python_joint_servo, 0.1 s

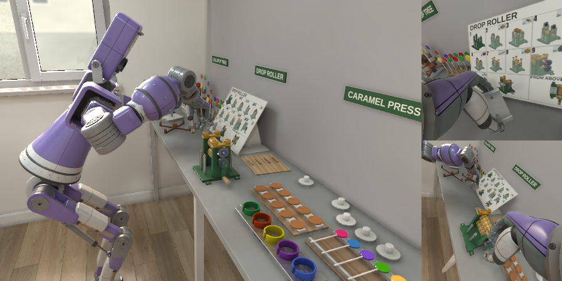R joints 89 92 -27 111 113 -80 -16, 417 -353 254, 0 0 -100, 77 64 0, 28, tips 15 25 124, 24 69 125, 6 68 125, -10 40 66. L joints 88 30 -44 104 24 -102 85, 622 147 106, 20 -23 -95, -77 -63 -1, 75, tips 15 -4 124, 23 -93 126, 7 -93 125, -10 -42 56. Torso joints 332. Base. Camera 112 -1348 592, 32 88 -35, 94 -34 1
right.servo_j([1.546, 1.606, -0.474, 1.944, 1.967, -1.400, -0.274])
right.gripper.move(0.028)
right.move_thumb(0.015, 0.025, 0.124)
right.move_index(0.024, 0.069, 0.125)
right.move_middle(0.006, 0.068, 0.125)
right.move_ring(-0.010, 0.040, 0.066)
left.servo_j([1.539, 0.523, -0.773, 1.816, 0.423, -1.775, 1.487])
left.gripper.move(0.075)
left.move_thumb(0.015, -0.004, 0.124)
left.move_index(0.023, -0.093, 0.126)
left.move_middle(0.007, -0.093, 0.125)
left.move_ring(-0.010, -0.042, 0.056)
torso.move(0.332)
base.move(0.000, 0.000, 0.000)

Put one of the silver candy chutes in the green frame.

right.move_thumb(0.015, 0.024, 0.125)
right.move_ring(-0.010, 0.041, 0.066)
left.servo_j([1.557, 0.569, -0.724, 1.826, 0.596, -1.648, 1.250])
left.gripper.move(0.060)
left.move_thumb(0.016, -0.027, 0.123)
left.move_index(0.023, -0.081, 0.126)
left.move_middle(0.006, -0.081, 0.125)
base.move(0.000, 0.000, 0.001)
